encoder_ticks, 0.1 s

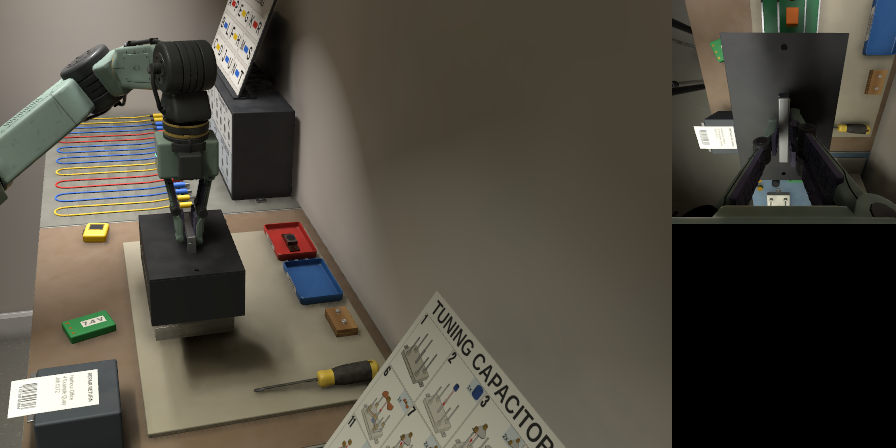R joints -44 112 63 111 -121 -104 14, 594 -125 249, 0 -1 -100, 100 -1 0, 11. Torso joints 618. Base. Camera 473 -1078 750, 31 84 -45, 95 -31 7
1549,3324,2769,3311,667,863,2206,11,618,0,0,2048

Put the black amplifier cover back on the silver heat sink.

1484,3297,2747,3323,677,834,2254,0,618,0,0,2048
